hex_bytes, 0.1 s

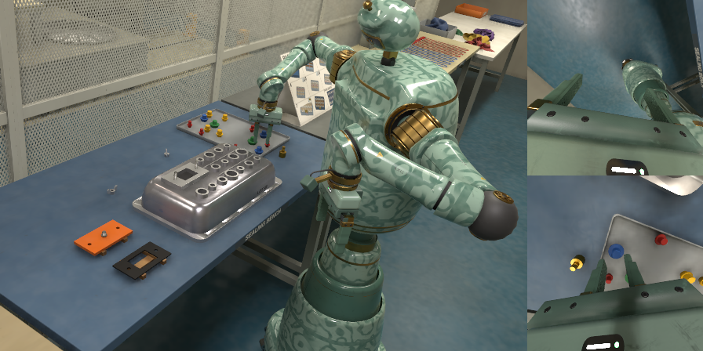R 109 781 1680, 0 100 0, -100 0 -1, 32. L 240 628 928, 0 100 0, -22 0 98, 110. Base. Camera 839, 7 48 87, 99 -15 0

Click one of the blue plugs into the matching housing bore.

80F807821800800800C0C800800800800800800000800800800
